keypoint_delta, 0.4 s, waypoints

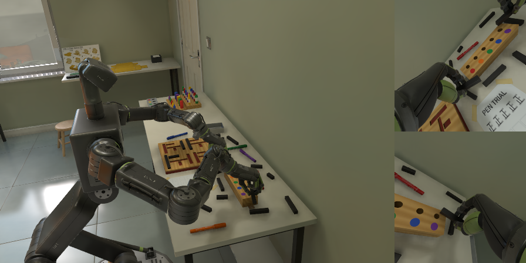R 166 749 1026, 20 98 -7, 98 -20 -1, 10, tips 15 33 124, 23 58 126, 7 57 125, -10 42 56, -22 42 51. L 45 749 1289, -1 100 0, -100 -1 6, 10, tips 15 -33 124, 24 -58 126, 5 -58 125, -10 -43 56, -22 -42 51. Base. Camera 832, -3 42 91, 100 7 0

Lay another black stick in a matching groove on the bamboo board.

R497498504510497500491501500t502516494i499492497m499492496r500500500l501499501 L497499504511500498491500499t503483494i497509496m500508497r500500500l501501501 B467561535
